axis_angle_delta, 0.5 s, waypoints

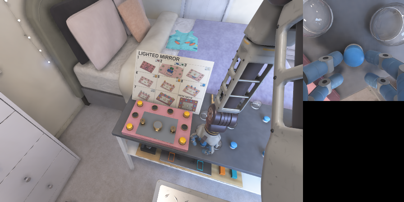R 573 53 25, 0 0 -100, -51 -86 0, 30, tips 18 -22 146, 18 24 146, -18 24 146, -18 -24 147. Base. Camera 247 211 672, 62 18 -76, 28 -96 0

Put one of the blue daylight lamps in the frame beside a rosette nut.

position: 0.0 0.0 -0.4; rotation: 0.20 -0.96 0.20 0.3; gripper: 0.8; thumb: 0.0 2.8 -1.3; index: 0.0 -3.9 -1.9; middle: 0.0 -3.9 -1.9; ring: 0.0 4.0 -1.9
base: 0.0 0.0 0.0
